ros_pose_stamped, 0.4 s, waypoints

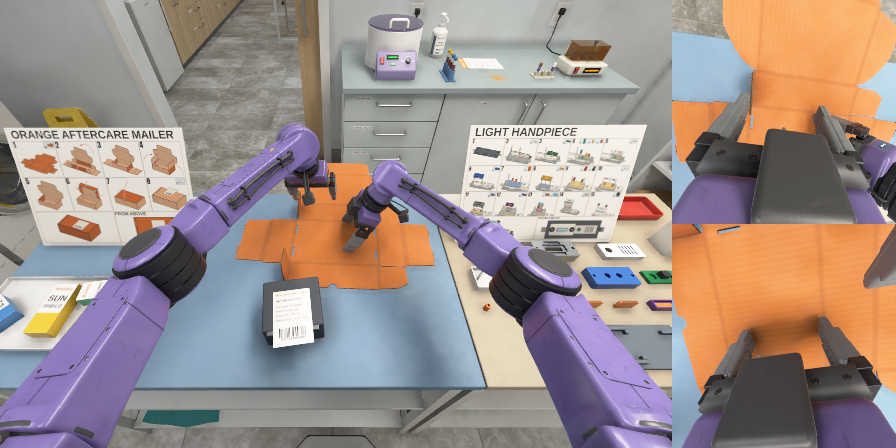R 631 -34 19, 0 43 -90, 100 1 0, 93. L 711 58 90, 32 -10 -94, -8 -99 8, 94. Base. Head 0 49. Camera 123 -1 629, 66 0 -75, 0 -100 0
right_pose: {position: {x: 0.6314, y: -0.0339, z: 0.0195}, orientation: {x: -0.688, y: -0.692, z: -0.157, w: 0.156}}
right_gripper: {position: 0.0933}
left_pose: {position: {x: 0.7110, y: 0.0582, z: 0.0903}, orientation: {x: 0.985, y: -0.033, z: 0.162, w: 0.047}}
left_gripper: {position: 0.0938}
base: {forward: 0.0000, left: 0.0000, turn_left: 0.000}
head: {pan: 0.001, tilt: 0.849}

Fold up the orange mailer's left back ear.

right_pose: {position: {x: 0.6306, y: -0.0328, z: 0.0042}, orientation: {x: -0.687, y: -0.693, z: -0.153, w: 0.154}}
right_gripper: {position: 0.0940}
left_pose: {position: {x: 0.7131, y: 0.0460, z: 0.0478}, orientation: {x: 0.981, y: -0.037, z: 0.168, w: 0.091}}
left_gripper: {position: 0.0504}
base: {forward: 0.0000, left: 0.0000, turn_left: 0.001}
